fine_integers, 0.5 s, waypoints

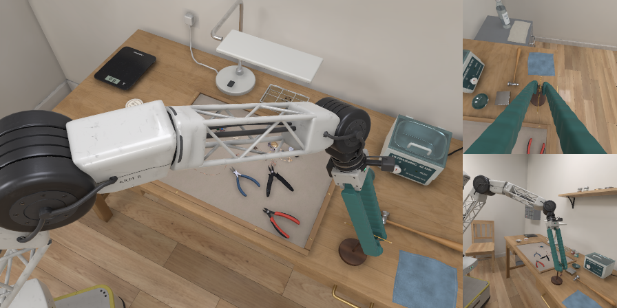R 1126 -66 876, 33 -33 -89, -71 -71 0, 17. Camera 657 -294 1781, 18 54 -82, 95 -31 0
112604,-6568,87650,26634,-11062,6550,1726

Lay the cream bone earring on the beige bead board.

115467,-9480,88520,26620,-11061,6647,1300
